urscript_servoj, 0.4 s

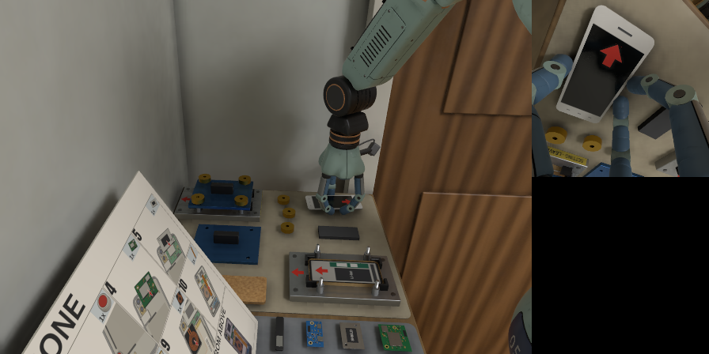R joints 44 34 108 10 34 -148, 327 -334 17, -1 0 -100, -11 99 1, 45, tips 0 -60 148, 14 8 146, -13 8 147. Torso joints 278. Base. Camera 448 419 519, 4 -86 -50, -100 -5 2
servoj([0.7628, 0.5867, 1.8793, 0.1665, 0.5917, -2.5813])
rq_move(174)
set_thumb([0.000, -0.060, 0.148])
set_index([0.014, 0.008, 0.146])
set_middle([-0.013, 0.008, 0.147])
set_torso([0.278])
set_base([0.000, 0.000, 0.0000])

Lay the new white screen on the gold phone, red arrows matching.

rq_move(181)
set_thumb([0.000, -0.056, 0.148])
set_index([0.013, 0.006, 0.146])
set_middle([-0.014, 0.006, 0.146])
